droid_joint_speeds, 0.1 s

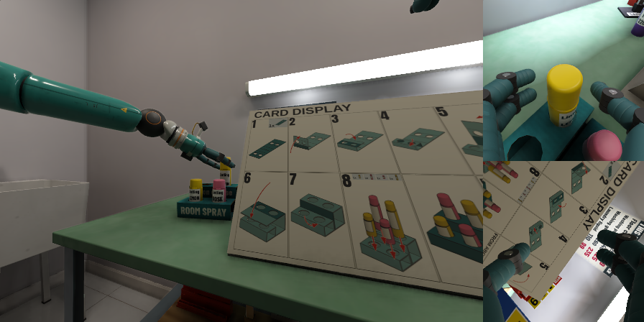R joints 148 81 -85 134 -96 48 -151, 447 -18 313, 59 59 -55, 0 68 74, 73, tips 0 -46 146, 12 44 146, -12 45 147. L joints 142 129 -126 118 -77 20 -103, 528 438 145, 84 -29 -46, -33 -94 0, 59, tips 0 39 145, 12 -38 146, -12 -38 146. Torso joints 396. Base. Head 40 0. Camera 166 58 155, 76 65 0, 65 -76 0

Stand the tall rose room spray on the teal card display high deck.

[0.00, 0.00, 0.00, 0.00, 0.00, 0.00, 0.00, 0.42, 0.000, 0.000, 0.000, 0.000, 0.000, 0.000, 0.000, 0.000, 0.000, 0.01, 0.07, 0.29, -0.02, 0.11, 0.30, -0.01, 0.53, 0.000, 0.000, 0.000, 0.000, 0.000, 0.000, 0.000, 0.000, 0.000, 0.000, 0.000, 0.000, 0.00, 0.00, 0.00]
